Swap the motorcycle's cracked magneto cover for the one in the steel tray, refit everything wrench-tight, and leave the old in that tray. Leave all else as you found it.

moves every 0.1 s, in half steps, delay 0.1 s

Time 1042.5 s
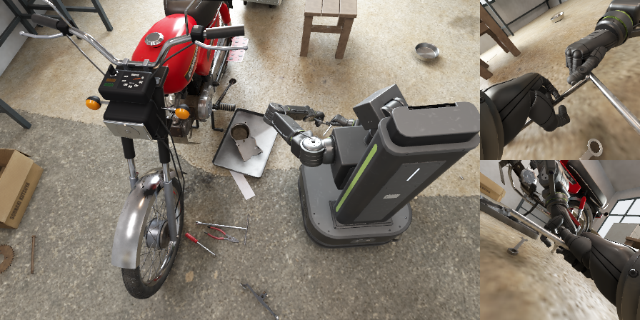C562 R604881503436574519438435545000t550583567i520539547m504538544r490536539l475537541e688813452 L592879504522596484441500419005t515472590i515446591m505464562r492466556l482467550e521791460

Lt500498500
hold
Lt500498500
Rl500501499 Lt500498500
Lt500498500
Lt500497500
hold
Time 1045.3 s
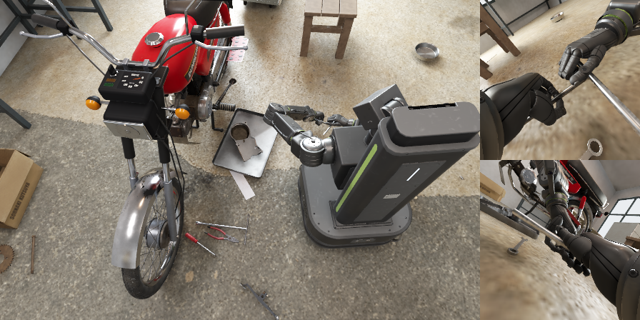C562 R604881503436574519438436545000t554580567i518549579m504547582r490541576l475544570e688813452 L592879504522596484441500419000t515460590i516453591m505462553r491465547l482465543e521791460

Rt501500500i501507502m500509502r500509502l499505501
hold
hold
Rt501499500 Lt506475474
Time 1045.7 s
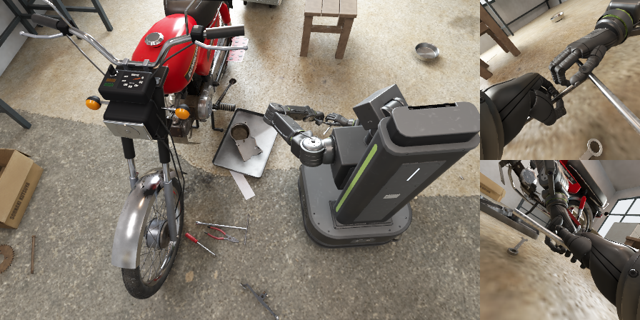C562 R604881503436574519438436545000t555580567i519567588m504570593r489565588l473557576e688813452 L592879504522596484441500419000t515460590i516453591m505462553r492464547l482465543e521791460

hold
hold
R502482501t499500500
R506464502t499500500e522476506
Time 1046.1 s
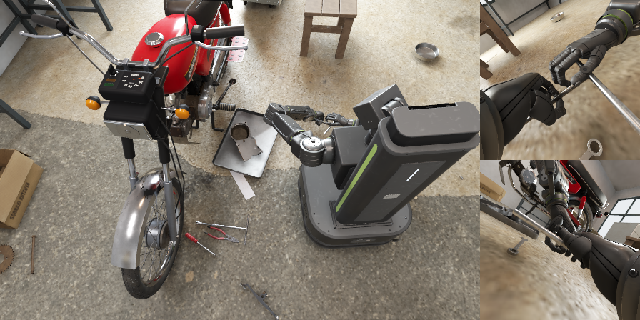C562 R604881503436574519438436545000t555580567i520567588m504571593r489566588l473558576e688813452 L592879504522596484441500419000t515460590i516453591m505462553r492464547l482465543e521791460

R523434501
R540414497 L500500500502500501500t507475474
R548394491 L501506498505500507500
R546382490 L504516495511500515500
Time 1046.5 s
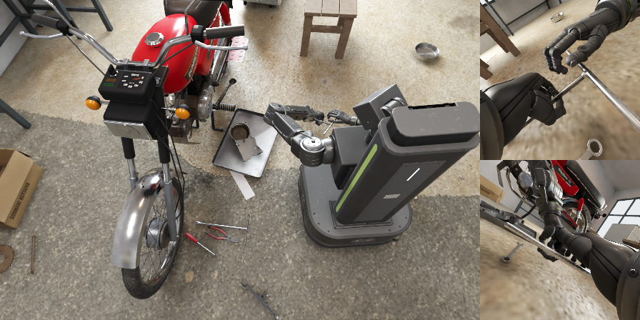C562 R607872503436575519438436545000t554580567i520567588m504571593r489566588l473558576e695807452 L592879504522596484441500419000t515460590i516453591m505462553r492464547l482465543e521791460

R533372492 L505526494517500523500
R518370495 L507534495522500530500
R505386497 L505534497523500528500
R498410499 L504530498521498524500
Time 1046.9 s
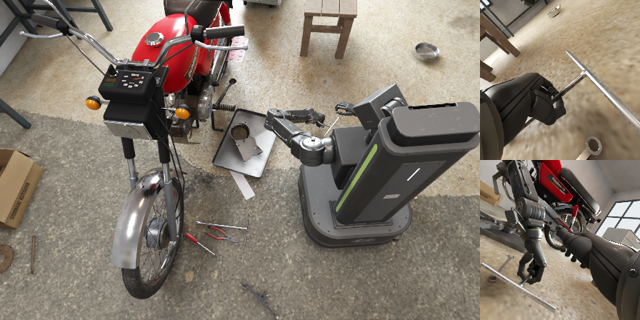C562 R613852502436575519438436545000t554580567i520567588m504571593r489566588l473558576e708796448 L593884504511599491441499419000t515460590i516453591m505462553r492464547l482465543e521799456

R498446499 L503524500514498515500
L501518498
L501514498
L501508498
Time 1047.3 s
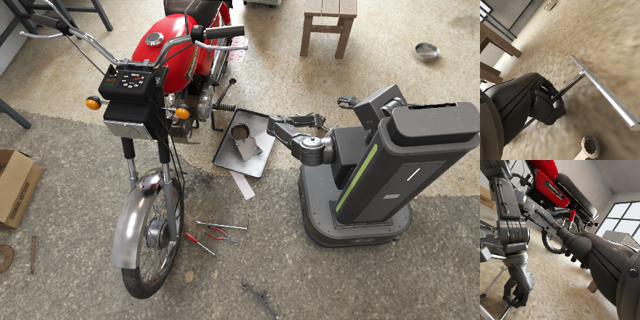C562 R613840501436575519438436545000t554580567i520567588m504571593r489566588l473558576e712791447 L593888504500600500442500419000t515460590i516453591m505462553r492464547l482465543e524805454

L500504500
hold
hold
hold
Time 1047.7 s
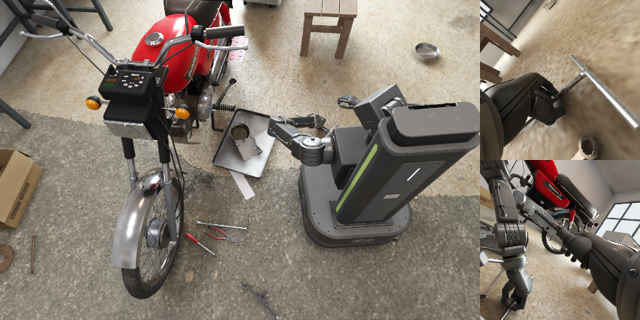C562 R613840502436574519438435545000t554580567i520567588m504571593r489566588l473558576e712791448 L593890504500600500442500419000t515460590i516453591m505462553r492464547l482465543e524806453

hold
hold
L500498500
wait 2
Lt505478478i505522481m500500501r500500501
Lt502491491i502511492m500502503r500501503l500500501
Lt499511499i499495499m500502506r500502507l500501504
Lt499519501i498489500m500500508r500501505l501502506
Li498488501m500499508
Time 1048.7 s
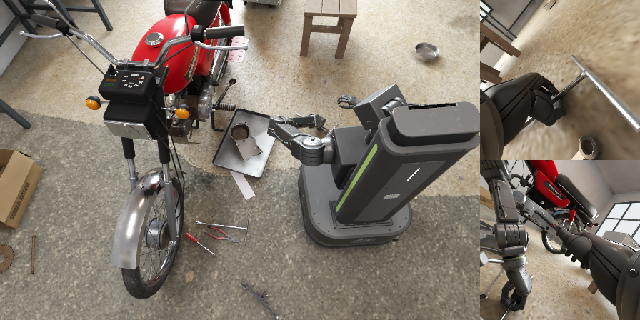C562 R613840502436574519438435545000t554580567i520567588m504571593r489566588l473558576e712791448 L593890504500600500442500419000t515461590i516454591m505464554r492465549l482465543e524806453

Li499492500m500499506r500500502l500501503
Lt500504500i499496500m500499504
Li500499500m500500501r500500502l500500501
Li500501500m500500499
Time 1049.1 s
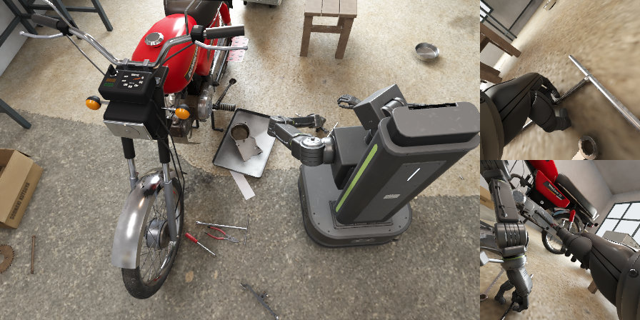C562 R613840502436574519438435545000t554580567i520567588m504571593r489566588l473558576e712791448 L593890504500600500442500419014t514478591i514441592m505463563r492466554l482468549e524806453

Li500502500r500500501
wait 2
L500492500
L500482500
L500470500
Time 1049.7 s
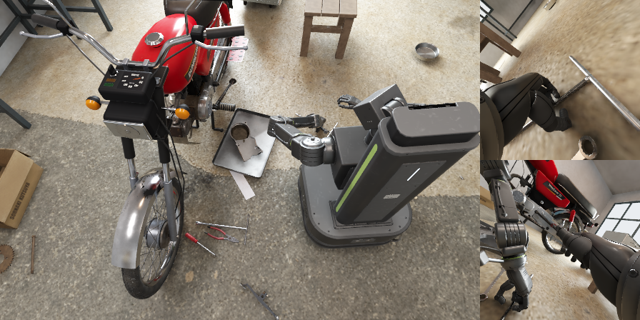C562 R613840502436574519438435545000t554580567i520567588m504571593r489566588l473558576e712791448 L593890504500600500442500419014t514479591i514442592m505463562r492466555l482467550e524806453

L500456500
L500430500e477456514
L500402500
L500384500
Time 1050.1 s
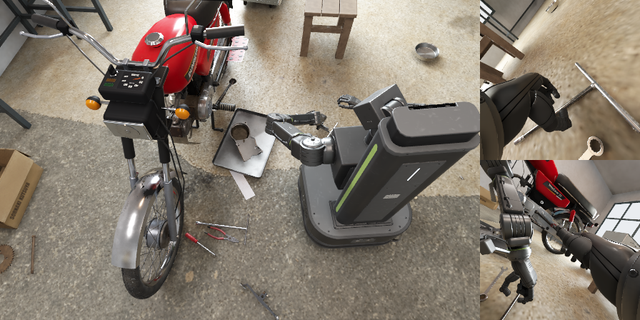C562 R613840502436574519438435545000t554580567i520567588m504571593r489566588l473558576e712791448 L593881504500600500442500419014t514479591i514442592m505463562r492466555l482467550e521802454

L500378500
L500376500
L501380498e475428513
L500396500499502502500
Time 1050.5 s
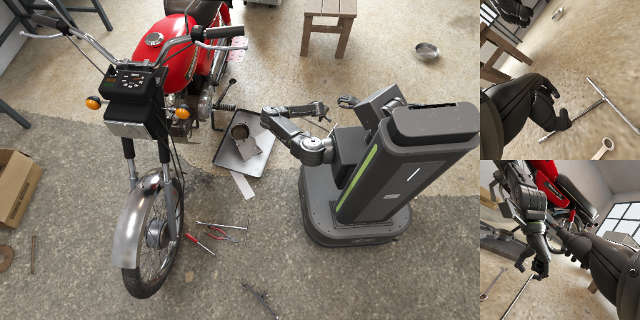C562 R613840502436574519438435545000t554580567i520567588m504571593r489566588l473558576e712791448 L593861504500600500442500419014t514479591i514442592m505463562r492466555l482467550e515791456

L500420500
L500452500
L501476498
hold
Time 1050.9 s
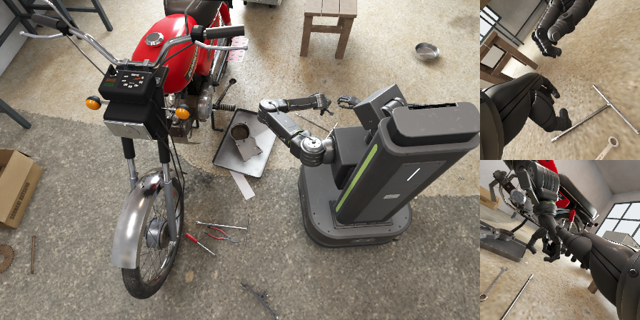C562 R613840502436574519438435545000t554580567i520567588m504571593r489566588l473558576e712791448 L593849504499600500441500419014t514479591i514442592m505463562r492466555l482467550e513782458

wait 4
L500500500
L500502500
hold
hold
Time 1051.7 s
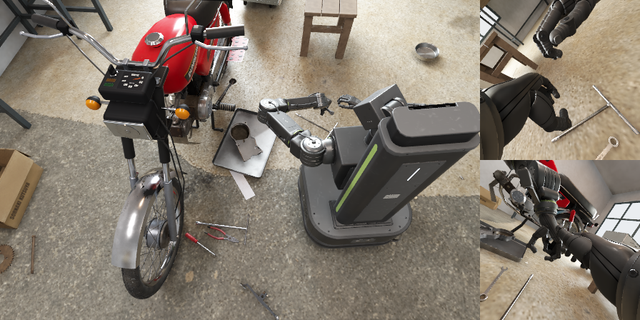C562 R613840502436574519438435545000t554580567i520567588m504571593r489566588l473558576e712791448 L593848504499600500441499419014t514479591i514442592m505463562r492466555l482467550e513781458

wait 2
B500500502
B500501507
B501501512
B502501517
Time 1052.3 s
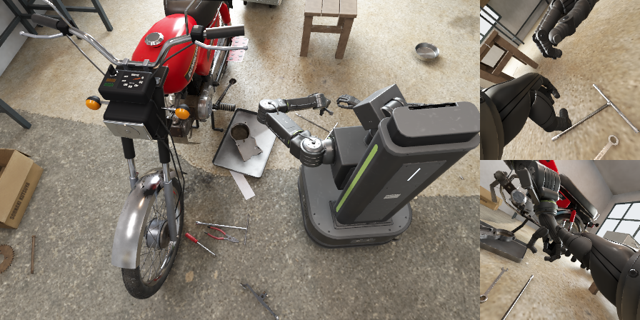C562 R612840502436574518438435544000t554580567i520567588m504571593r489566588l473558576e711791448 L591848504499600500442499419014t514479591i514442592m505463562r492466555l482467550e512782457

B502502522
B502503528
B502503533
B503503537
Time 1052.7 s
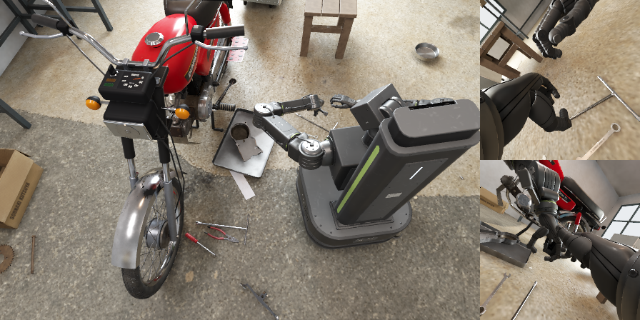C562 R604840502435574514435435541000t554580567i520567588m504571593r489566588l473558576e706791455 L584848503499600500447499415014t514479591i514442592m505463562r492466555l482467550e507782452

B503503541
B503504546
B503505551
B504505555
